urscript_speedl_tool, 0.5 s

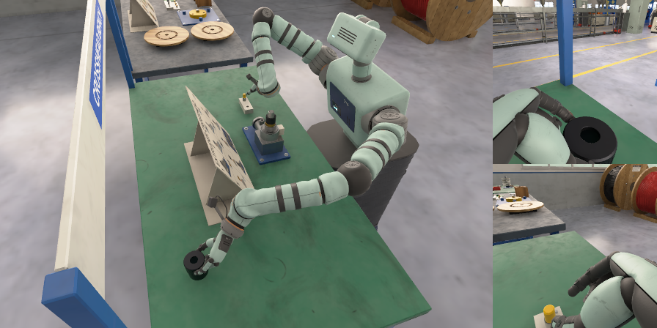R 25 764 1217, -62 71 33, 46 0 89, 16, tips 12 19 104, 13 60 106, 5 36 62. L -119 767 388, -71 71 -3, -4 0 100, 33, tips 12 -7 105, 12 -69 106, 6 -37 53. Base. Camera 849, 1 71 70, 100 -1 0

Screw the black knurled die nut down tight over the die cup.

speedl(in_tool([0.000, 0.000, -0.001, 0.00, 0.00, 0.00]), a=5) # right
rq_move(203) # right
set_thumb([0.000, 0.000, 0.000]) # right
set_index([0.000, 0.000, 0.000]) # right
set_middle([0.000, 0.000, 0.000]) # right
speedl(in_tool([-0.029, 0.093, -0.200, -0.03, 0.01, 0.01]), a=5) # left
rq_move(198) # left
set_thumb([0.000, 0.000, 0.000]) # left
set_index([0.000, 0.000, 0.000]) # left
set_middle([0.000, 0.000, 0.000]) # left
set_base([0.000, 0.000, 0.000])
